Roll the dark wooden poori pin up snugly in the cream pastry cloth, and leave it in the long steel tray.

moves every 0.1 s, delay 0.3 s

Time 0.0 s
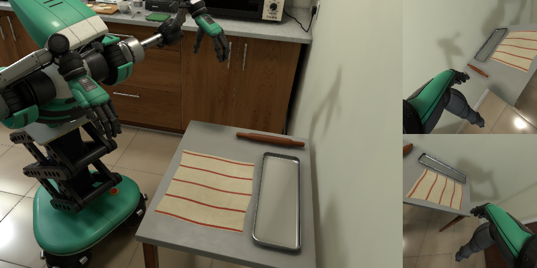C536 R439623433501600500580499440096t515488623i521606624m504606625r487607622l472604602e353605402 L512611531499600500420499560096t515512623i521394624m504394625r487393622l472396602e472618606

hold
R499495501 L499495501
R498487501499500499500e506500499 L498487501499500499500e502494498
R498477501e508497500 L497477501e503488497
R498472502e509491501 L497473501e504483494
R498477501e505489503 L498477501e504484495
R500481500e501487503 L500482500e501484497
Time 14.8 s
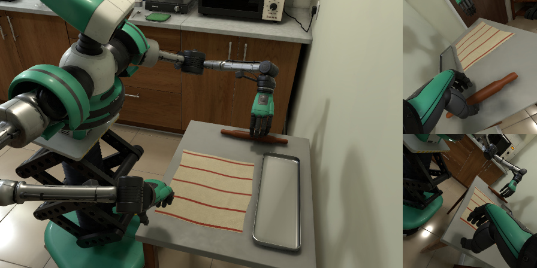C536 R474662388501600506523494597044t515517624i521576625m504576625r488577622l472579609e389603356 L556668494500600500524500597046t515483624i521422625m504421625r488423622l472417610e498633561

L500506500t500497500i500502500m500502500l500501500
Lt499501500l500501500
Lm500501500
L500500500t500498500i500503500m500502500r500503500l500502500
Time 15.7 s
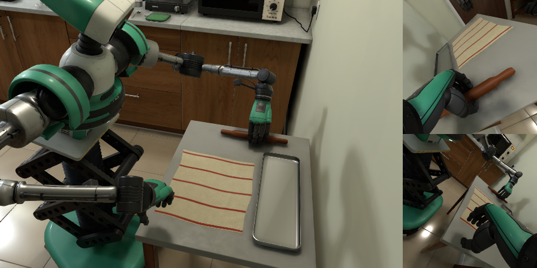C536 R474662388501600506523494597044t515517624i521576625m504576625r488577622l472579609e389603356 L556675494500600500524500597036t515478624i521428626m504427625r488427622l472424609e497636562

Li500506499
Li500507499m500502500r500502499l500502500
Lt500491498m500502500
hold
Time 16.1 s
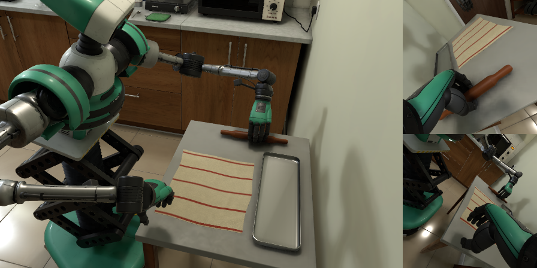C536 R474662388501600506523494597044t515517624i521576625m504576625r488577622l472579609e389603356 L556675494500600500524500597027t516473624i521432625m504431625r488433622l472432609e497636562

Lt499491498
hold
hold
hold
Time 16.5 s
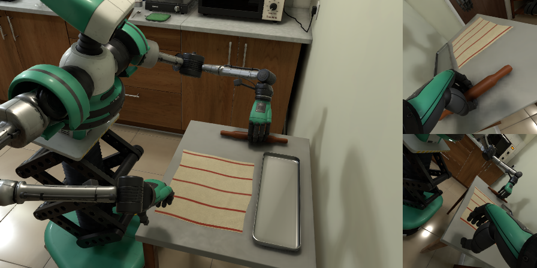C536 R474662388501600506523494597044t515517624i521576625m504576625r488577622l472579609e389603356 L556675494500600500524500597025t516472624i521432625m504432625r487433622l472435609e497636562

L499499500
hold
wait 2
L499494500
L498488498500499500500
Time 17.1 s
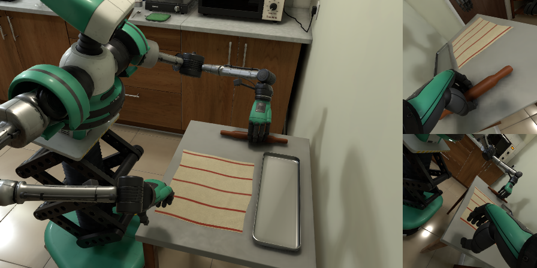C536 R474662388501600506523494597044t515517624i521576625m504576625r488577622l472579609e389603356 L556675494500600500524500597025t515473624i521433625m504432625r487433622l472435609e497636562

L496482494500497500500
L493480490500495500500
L488481485499491500500
L484486480499486500500
L482490478500483500500e494499511
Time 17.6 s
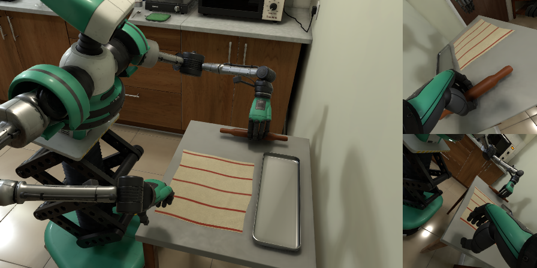C536 R474662388501600506523494597044t515517624i521576625m504576625r488577622l472579609e389603356 L555671493500600500522500597025t515473624i521433625m504432625r487433622l472435609e497636562

L481492476500482500500e495499510
L481492475499482500500
L480494475499482500500
L480494475499482500500
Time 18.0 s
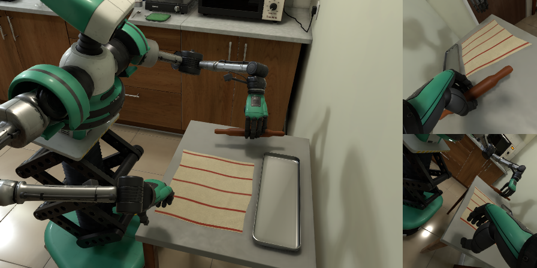C536 R474662388501600506523494597044t515517624i521576625m504576625r488577622l472579609e389604356 L549665486500600500504500600025t515473624i521433625m504432625r487433622l472435609e495635566

L479497474499482501500
L478499473499482501500
L478501472500482500500
L478501472500482500500
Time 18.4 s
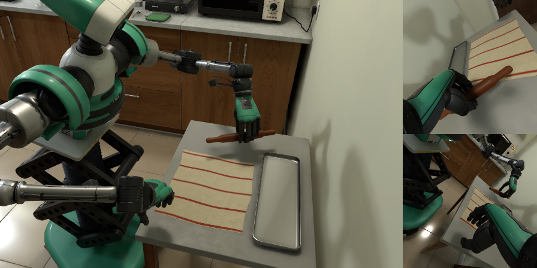C536 R474662388501600506523494597044t515517624i521576625m504576625r488577622l472579609e389604356 L540662476501600500478500597025t515473624i521433625m504432625r487433622l472435609e494636568

L478501472500482500500
L478501472499481500500
L478500472499481500500
L478501472500482501500
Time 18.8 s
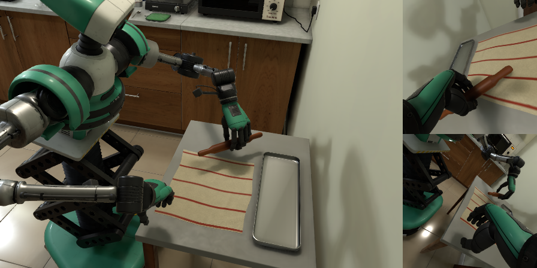C536 R474662388501600506523494597044t515517624i521576625m504576625r488577622l472579609e389604356 L531663464500600500453500588025t515473624i521433625m504432625r487433622l472435609e495638563

L478501472500482501500e508504465
L478501472500482500500
L478501472500482500500
L479504474500482500500
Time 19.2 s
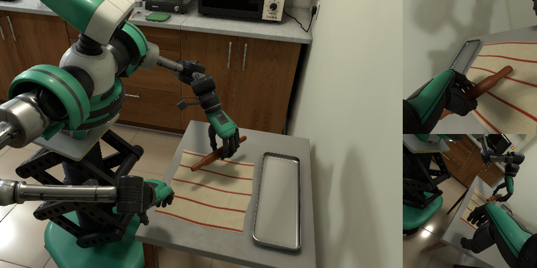C536 R474662388501600506523494597044t515517624i521576625m504576625r488577622l472579609e389604356 L523663454500600500433501575025t515473624i521433625m504432625r487433622l472435609e498642551

L482506477500482500500
L485509480500482500500
L487510483500484500500e499499471
L490508488500488500500e501494480
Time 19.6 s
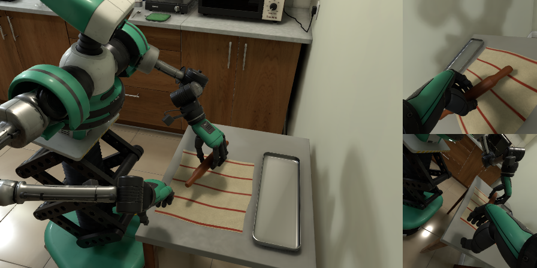C536 R474662388501600506523494597044t515517624i521576625m504576625r488577622l472579609e389604356 L513664443500600500416500555025t515473624i521433625m504432625r487433622l472435609e499644535

L494505493500492500500e502493488
L497503497500496500500e501496494
hold
hold
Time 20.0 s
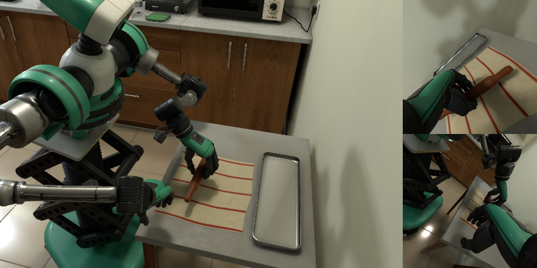C536 R474662388501600506523494597044t515517624i521576625m504576625r488577622l472579609e389604356 L506669434500600500405500531025t515473624i521433625m504432625r487433622l472435609e498644523

hold
L500503500500499500500m500502499
L500508500
L501511500500498501500
L501511500
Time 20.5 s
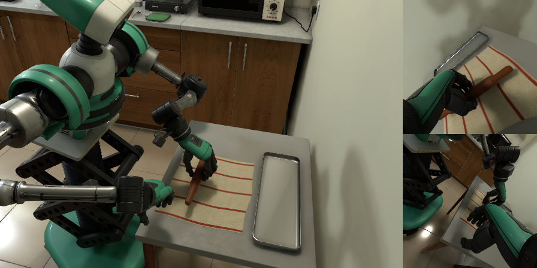C536 R474662388501600506523494597044t515517624i521576625m504576625r488577622l472579609e389604356 L506669434500600500404500527025t515473624i521433625m504432625r487433622l472435609e498643521

L500509500
L500506500
hold
hold
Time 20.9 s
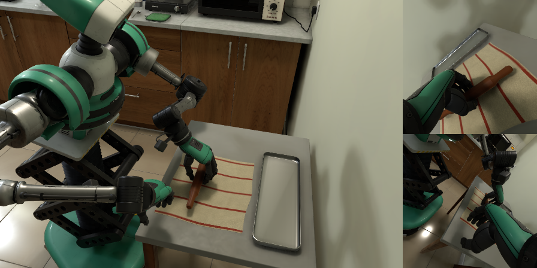C536 R474662388501600506523494597044t515517624i521576625m504576625r488577622l472579609e389603356 L506674434500600500403500525025t515473624i521433625m504432625r487433622l472435609e497645522

hold
Lt500495499i500503499r500501500
Lt500499500i500501500m500501500r500501500
Lt500501500i500499500m500499500r500499500l500499500
Lt500501500i500498500m500498500r500498500l500498500
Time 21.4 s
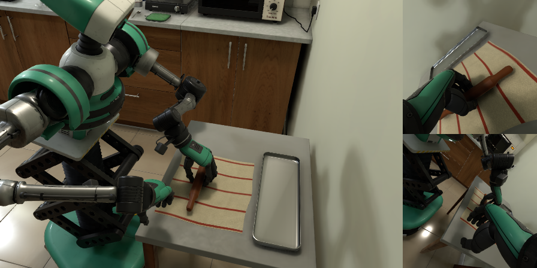C536 R474662388501600506523494597044t515517624i521576625m504576625r488577622l472579609e389603356 L506675434500600500403500525025t515473624i521433625m504432625r487433622l472435609e497646522

Lt500502500i500497500m500497500r500497500l500497500
Lt500503500i500497500m500496500r500497500l500496500
Lt500506500i500495500m500495500r500494500l500491500
Lm500497500l500491500
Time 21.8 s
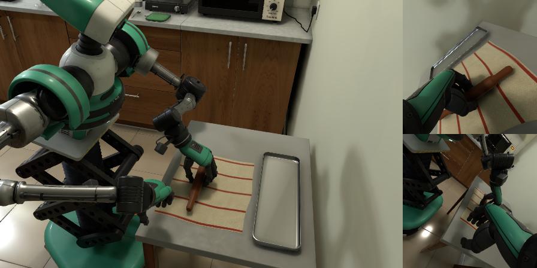C536 R474662388501600506523494597044t515517624i521576625m504576625r488577622l472579609e389603356 L506675434500600500403500525028t515475624i521431626m504431625r487432622l472434609e497646522

hold
hold
L499497500t500503500i500498500m500497501r500498500l500497500
L499493500t500502500r500498500
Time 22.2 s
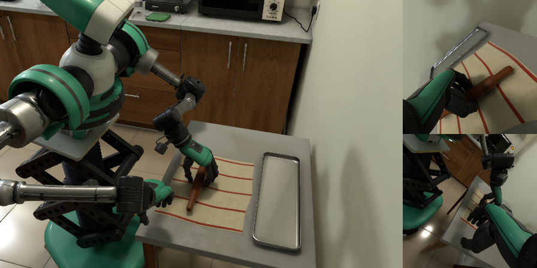C536 R474662388501600506523494597044t515517624i521576625m504576625r488577622l472579609e389603356 L506675434500600500403500525038t515479624i521426626m504426625r487426622l472426610e497646522

L500485501
L500478502500501500500e507488500
R500500502 L498477505500505500500e511481506
R501500503 L497482510500509499500e511482515
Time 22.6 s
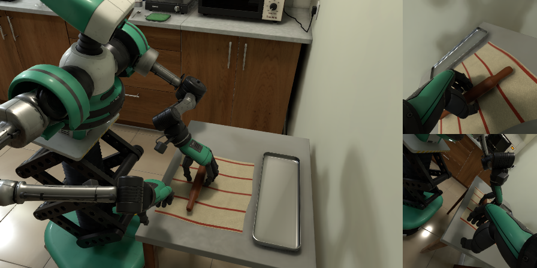C536 R474662388501600506523494597044t515517624i521576625m504576625r488577622l472579609e389604356 L506674434500600500403500525043t515482624i521424626m504424626r487424622l472421609e497645522

R501501505 L495487515500513500500e507490523
R501501506 L494492518500517500500e504496530
R501501506 L494495520500519500500
R501502506 L494497521500519500500
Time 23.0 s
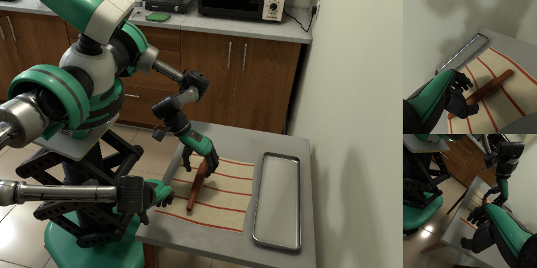C536 R474662389501600506523494597044t515517624i521576625m504576625r488577622l472579609e390604356 L506666435500600500404500530043t515482624i521424626m504424626r487424622l472421609e501639524

R501502506 L494496521500519500500
R502502506 L493496521500519500500
R502501506 L493496520500519500500e492501532
R501501506 L494496520500519500500
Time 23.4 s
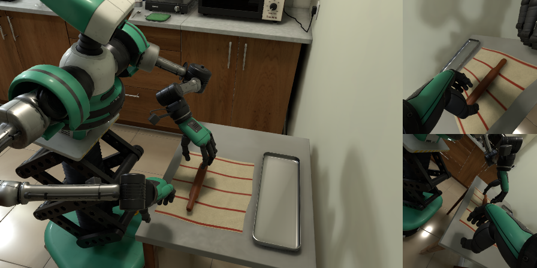C536 R475663391501600506523494597044t515517624i521576625m504576625r488577622l472579609e390605356 L503663444500600500416501555043t515482624i521424626m504423626r487424622l472421609e502638538

R501502506 L494497519500519500500
R501503507 L494499518500518500500
R502503510 L494502515500518500500
R502504512 L494505511499519500500
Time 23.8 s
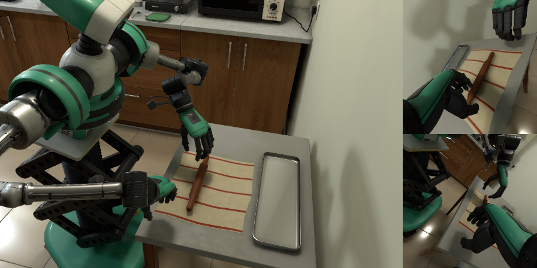C536 R475664394501600506523494597044t515517624i521576625m504576625r488577622l472579609e391607355 L501661452501600500435501576043t515482624i521424626m504423626r487424622l472421609e500638552

R502505512 L494507509499519500500
R502505513 L494508509499519500500
R502504513 L495508509499519500500
R502505513 L495509508498519500500
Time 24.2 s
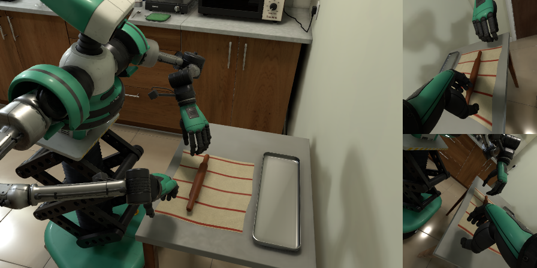C536 R476666397501600506523494597044t515517624i521576625m504576625r488577622l472579609e393609355 L498662459501600499458501591043t515482624i521424626m504423626r487424622l472421609e496636563

R503505513 L494508508498519500500
R503505514 L494508508499519500500
R502505513 L495508508499518500500
R502505513 L495509508499517500500
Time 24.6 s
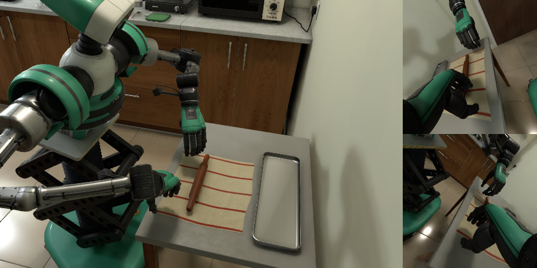C536 R478668403501600506523494597044t515517624i521576625m504576625r488577622l472579609e395613355 L496666462500600497485503599044t515482624i521424626m504423626r487424622l472421609e492636570

R502506510 L495509507499515500500
R501508508 L496510505499511500500
R500510504 L498511503499507500500
R500511502 L499511501
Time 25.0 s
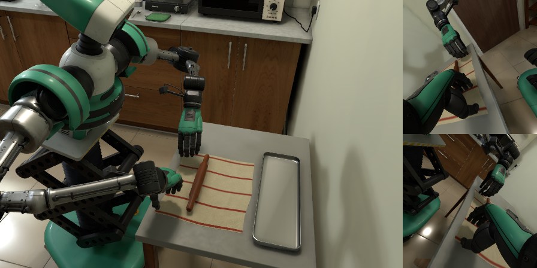C536 R479670408501600506524494597044t515517624i521576625m504576625r488577622l472579609e397618355 L494669466499600495512505599044t515482624i521424626m504423626r487424622l472421609e490636574

R500509500 L500509500
R500506500 L500507500
R500503500 L500504500
R500502500
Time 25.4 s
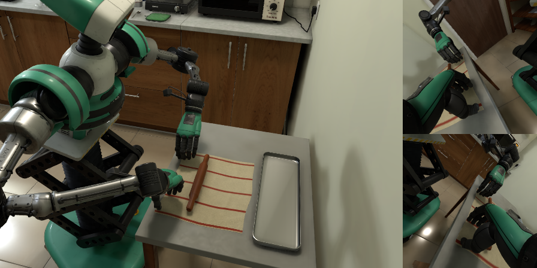C536 R479674410501600506523494597044t515517624i521576625m504576625r488577622l472579609e399620355 L493674467498600494523507597044t515482624i521424626m504423626r487424622l472421609e489637575

hold
Lt500501500
Rt499500501
R500501501t500505501i500495500m500495500r500495500l500495500 L499501499t500495500i500506500m500506500r500505500l501504500
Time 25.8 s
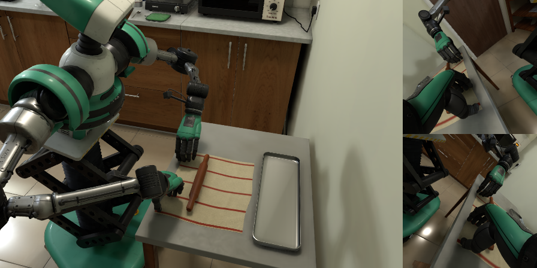C536 R479676410501600506524494597044t515517624i521576625m504576625r488577622l472579609e399621355 L493675467498600494523506597043t515482624i521424626m504423626r487424622l472421609e488637575

R500502502 L499501498
R501502503t500505500m500495500r500495500l500495500 L499502497i500506500m500506500r500505500l500504500
R501502503t500505500i500496500m500495500r500495500l500495500 L500502497500500500500t500496500i500506500m500506500r500505500l500504500
R501502503t500505500i500496500m500495500r500495500l500495500 L500501497i500506500m500506500r500505500l500504500
R500502503t500505500i500496500m500495500r500495500l500495500 L499501497t500496501i500506500m500506500r500505500l500504500
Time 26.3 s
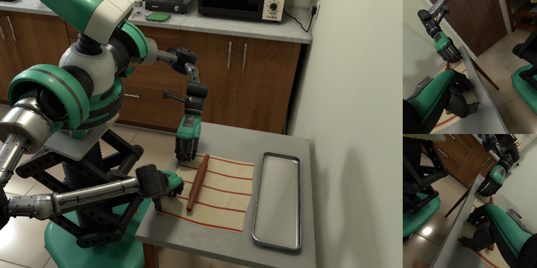C536 R480676411501600505524495597037t515520625i521572625m504572625r488572622l472575609e399621355 L493676467498600494523506597035t515479624i521429626m504429626r487428622l473424609e489638574

R500502504501499500500t500505500i500496500m500495500r500495500l500495500 L499501497t500496500i500506499m500506499r500505500l500504500
R501502504t500505500i500496500m500495500r500495500l500495500 L499501497t500495500i500506500m500506500r500505500l500505500
R501502503t500505500i500496500m500495500r500495500l500495500 L500502497t501494500i500505500m500506500r500505500l500505500
R501502503t500505500i500496500m500495500r500495500l500494500 L500501497i500504500m500505500r500505500l500506500
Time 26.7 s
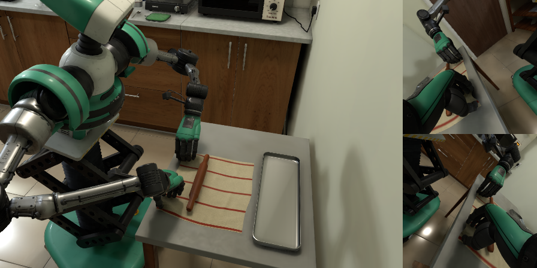C536 R480676412501600505524495597028t515524625i521568625m504567625r488567622l472569609e399622356 L493676466499600494523506597026t515476624i521435626m504435626r487433622l473429609e489638573

R500502503t500505500i500496500m500495500r500495500l500494500 L500501497t500495500i500506500m500506500r500505500l500506500
R500502503t500505500i500496500m500495500r500495500l501494500 L499501497t500495500i500505500m500506500r500506500l500506500
R500502503t500505500i500495500m500495500r500494500l501494500 L499501497t500495500i500505500m500506500r500506500l500506500
R501501504t500505500i500495500m500495500r500494500l500494500 L500501497t500495500i500506500m500506500r500506500l500506500
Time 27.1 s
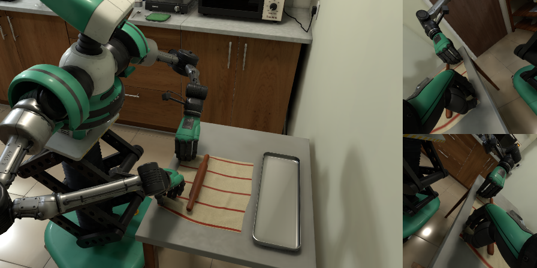C536 R480676413501600506523494597017t515530625i521563625m504561625r488561622l472563609e400623356 L492676464499600494523506597013t515470625i521442625m504442626r487439622l472435610e490639572

R501501504t500505500i500495500m500495500r500494500l500494500 L500501497t500495500i500506499m500506499r500506500l500506500
R500501504t500505500i500495500m500494500r500494500l500494500 L500501497t500495500i500506499r500506500l500506500
Rt500505500i500495500m500494500r500494500 Lt500494500r500505500l500506500
R500501501t501505500i500495500m500495500 L500501499t500496499i499502499m501502499l501505500
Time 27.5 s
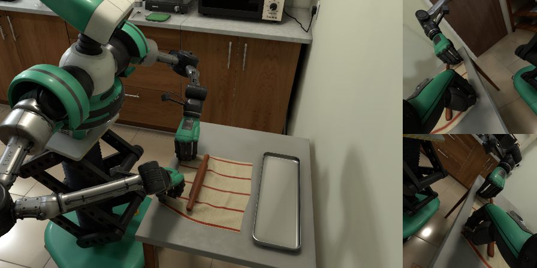C536 R481676414501600506523494597003t515537625i521557625m504554626r488553622l472554609e401624356 L492676463499600494523506597000t515464625i521448626m503450626r487447622l472443610e490639571

R500500500t501507500i500494499m500496499 L500500500t502480493i498510496m501507497
R500498499t501503499l500499500 L500498501t504464482i497519491m502511494
R500495498t502520492i499489496m501492496 L500494502t507455473i497524487m502514492
R499491498t504537483i498479491m501488493 L500490502t507456474
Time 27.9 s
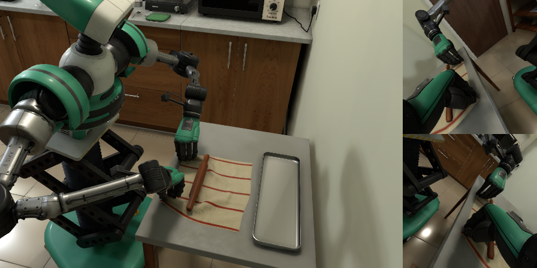C536 R481676415501600506523494597000t514539625i521553626m504550627r488547622l472550609e401624356 L492676462499600494523506597000t515463626i521451625m504451626r487453622l472450610e491639570

R498490498t506548473i497474486m502485491 L500490502t507461476
R499491498 L501492502t508465478i497520489
R500494498 L501495502t508465478
hold
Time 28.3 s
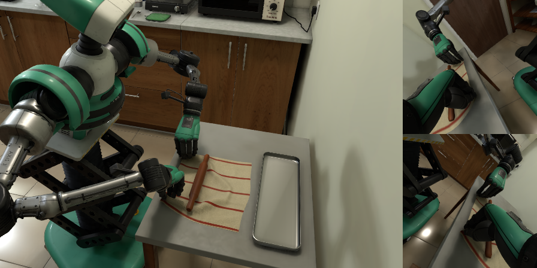C536 R480673415501600506523494597000t514541625i521551626m503549627r488547622l472549609e401624356 L492673463498600494523506597000t513454622i521455624m502449627r487453622l473451610e491639571

Lt508465478i497521488
hold
hold
R498500500 L497500501
R495500501 L495500501
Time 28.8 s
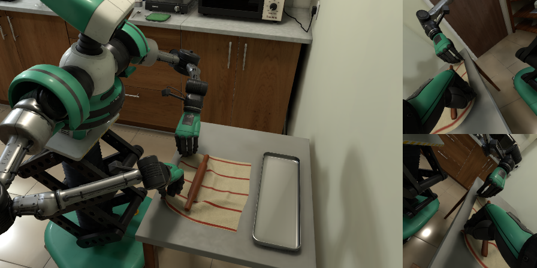C536 R480672414501600506523494597000t515543625i521553626m502549627r488547622l472549609e401622356 L492671463498600494523506597000t513454622i521455624m502449627r487453622l473451610e491638571

R491500501 L492500502
R488500501 L489500503
R487500502 L488500504
R488499502500501501500 L488499504e498496505
R493497501500501502500 L493497503501499502500
